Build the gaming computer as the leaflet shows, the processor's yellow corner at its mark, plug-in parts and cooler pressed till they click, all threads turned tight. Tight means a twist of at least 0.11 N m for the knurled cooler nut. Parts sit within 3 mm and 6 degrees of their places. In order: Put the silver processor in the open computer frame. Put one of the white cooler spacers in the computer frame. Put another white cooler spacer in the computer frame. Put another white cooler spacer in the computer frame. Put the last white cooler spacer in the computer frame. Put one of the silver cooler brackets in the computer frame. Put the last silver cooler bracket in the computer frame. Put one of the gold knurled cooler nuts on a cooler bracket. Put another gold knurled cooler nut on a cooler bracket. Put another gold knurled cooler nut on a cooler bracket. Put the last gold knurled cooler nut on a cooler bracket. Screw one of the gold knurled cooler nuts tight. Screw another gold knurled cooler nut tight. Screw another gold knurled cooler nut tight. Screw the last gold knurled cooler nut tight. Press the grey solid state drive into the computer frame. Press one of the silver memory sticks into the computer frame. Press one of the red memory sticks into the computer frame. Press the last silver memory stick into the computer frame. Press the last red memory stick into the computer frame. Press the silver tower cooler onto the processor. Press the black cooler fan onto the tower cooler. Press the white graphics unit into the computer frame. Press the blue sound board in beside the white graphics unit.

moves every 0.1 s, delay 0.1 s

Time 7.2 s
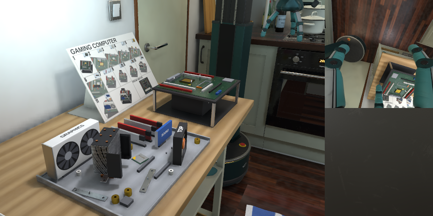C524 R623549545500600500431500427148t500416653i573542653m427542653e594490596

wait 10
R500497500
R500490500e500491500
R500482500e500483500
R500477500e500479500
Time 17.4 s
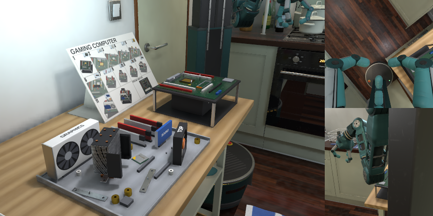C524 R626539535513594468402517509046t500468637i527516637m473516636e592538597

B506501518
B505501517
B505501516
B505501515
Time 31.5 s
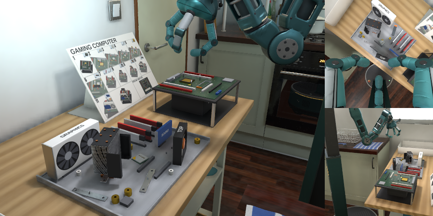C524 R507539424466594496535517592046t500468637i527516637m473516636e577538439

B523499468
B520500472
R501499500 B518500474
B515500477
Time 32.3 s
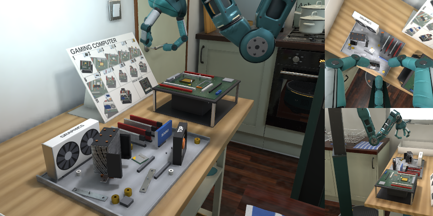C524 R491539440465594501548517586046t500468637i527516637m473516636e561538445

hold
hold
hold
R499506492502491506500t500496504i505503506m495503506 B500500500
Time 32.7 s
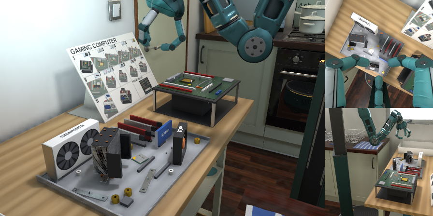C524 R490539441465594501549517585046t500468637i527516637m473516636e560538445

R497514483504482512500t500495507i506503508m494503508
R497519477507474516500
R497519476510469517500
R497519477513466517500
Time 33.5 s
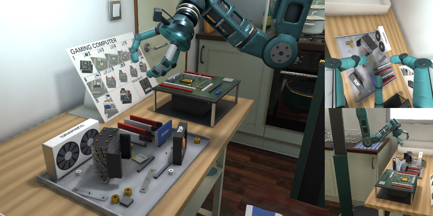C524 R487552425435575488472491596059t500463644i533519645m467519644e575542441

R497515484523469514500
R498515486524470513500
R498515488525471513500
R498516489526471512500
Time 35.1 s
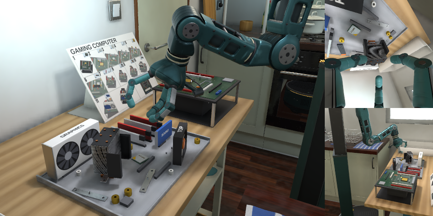C524 R486576414448580468476451416060t500461645i533519645m467519644e572541435

R499512502518463498500
R499513503515463497500
R499516503513462497500
R498520503511461497500
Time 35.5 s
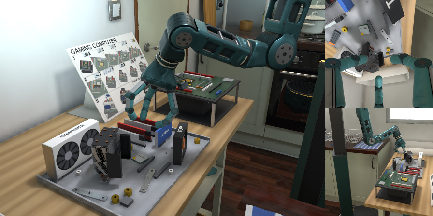C524 R486582414469589466524473407060t500461645i533519645m467519644e570541435

R497525503508460497500
R496533503506460496500
R497540502504462496500
R497541501502469496500
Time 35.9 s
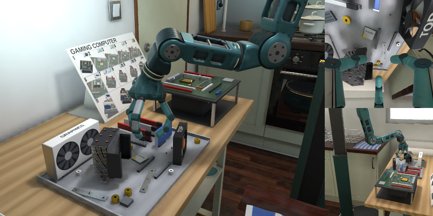C524 R485594415495594466571480432060t500461645i533519645m467519644e566540435

R498537500500478496500
R499522500500488497500
R501508500
hold
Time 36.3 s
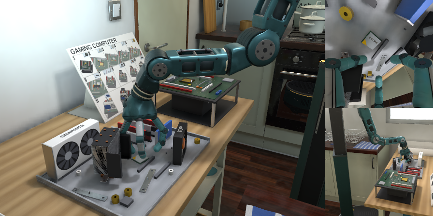C524 R485607416509594467586476454060t500461645i533519645m467519644e559538436

hold
R500511500
R499522500
R501522501
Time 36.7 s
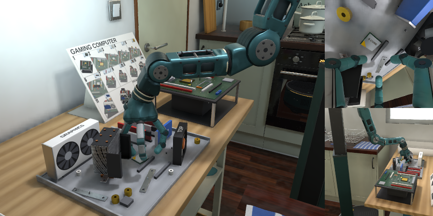C524 R485610416509594467586476454060t500461645i533519645m467519644e559538436

R503515504
R507508507
R508503508
R510502509
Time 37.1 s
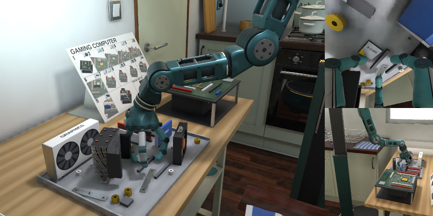C524 R486615417508594467586476454059t500462644i533519645m467519644e559538436

R510502509
R510502510
R510501509
R507501506t500498501
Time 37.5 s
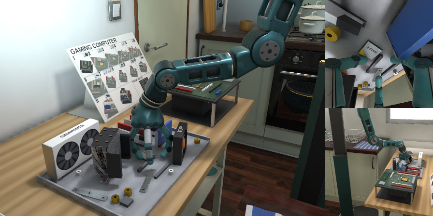C524 R490615421508594467586477454059t500463644i533519645m467519644e563539437

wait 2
Rt500498501
hold
R501500500t500497501
R500490499
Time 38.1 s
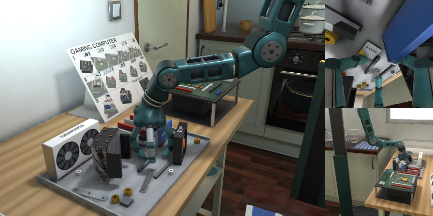C524 R491615422508594467586477454059t500463644i533519645m467519644e565540438

R499480498499500500500
R499482498t500501500
hold
R500499500
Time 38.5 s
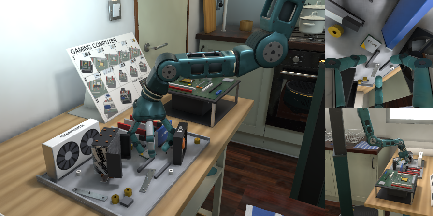C524 R491609422508594467586476454061t500460645i533519645m467519644e566540438

hold
hold
hold
R499498498506500499500
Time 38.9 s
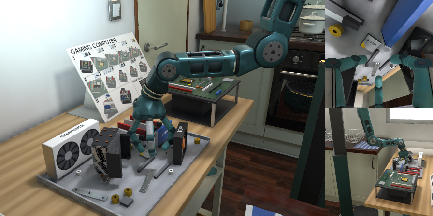C524 R491609422508594467586476454060t500461645i533519645m467519644e566540438

R499496497512499498500
R499494496515499498500
R499495496514499498500
R499496497509499499500
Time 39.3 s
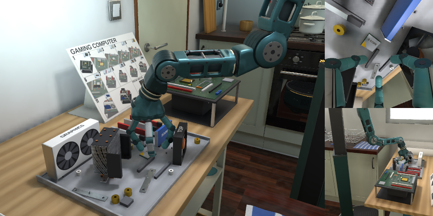C524 R490608421511597480586481452060t500461645i533519645m467519644e564539436

R500499499
hold
hold
R500509501
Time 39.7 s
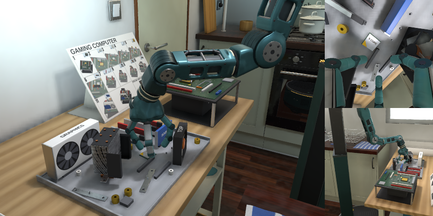C524 R490607420512599488586484451060t500461645i533519645m467519644e562539434

R500518501
R500522501
R501518502
R504511504
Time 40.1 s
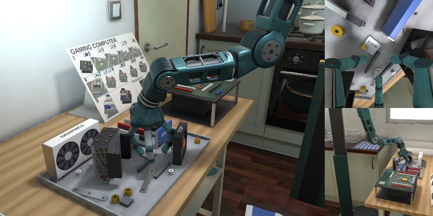C524 R490613421512598487586483451060t500461645i533519645m467519644e561539434

R506504506
R505501505
hold
R500501500500501499500
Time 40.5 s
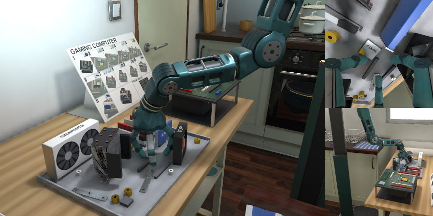C524 R492615423511599487586484451060t500462645i533519645m467519644e563539434

hold
hold
R500488499t500499500
R499478498
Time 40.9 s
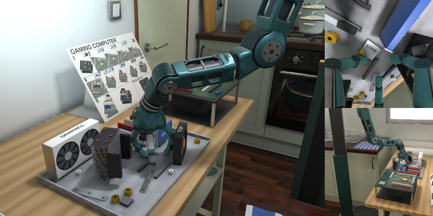C524 R492616423512598487585483451059t500463644i533519645m467519644e562539434

R498482498
hold
hold
hold
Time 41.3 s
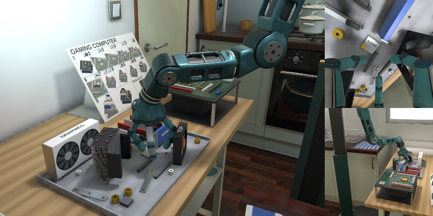C524 R491609422512598487585483451060t500462644i533519645m467519644e563539435

R497500503496500511500t500502498i498499496m502499496
R495499506493501522500t500509492i493496492m507496492
R497498508491502526500t500512493i490494493m510494493
R497498507492502523500t500509495i490494496m510494496
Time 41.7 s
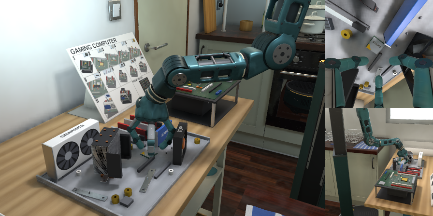C524 R489609423493598481587497450049t500468639i528516639m472516639e571541436

R498499504495502514500i492495499m508495499
R498500501498501506500t500502499i495497499
Rt500502500i496497500m504497500
Rt500503500
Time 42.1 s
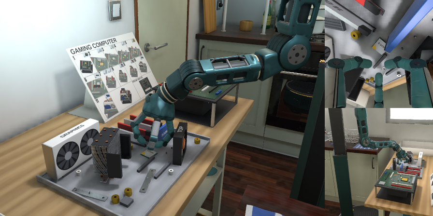C524 R488609425475594475585509449030t500474636i519511637m481511637e581542439

Rt500506500i498499500
Rt500504498i496498497m504498497
Rt500501500i499500500m501500500
Rt500501499i497498498m503498498
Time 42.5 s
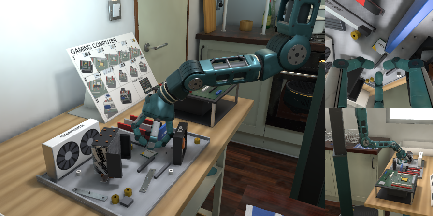C524 R488609425476594476585509449021t500480635i516509635m484509635e581542439

Rt500506497i492495495m508495495
Rt500501500i499500500m501500500
Rt500500502i504502502m496502502
hold
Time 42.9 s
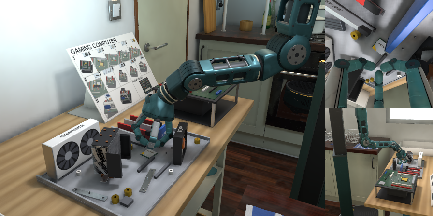C524 R488609425476594476585509449014t500482635i512507634m488507634e581542439

R500501500t500499501
R500509500
R500518500
R499521500
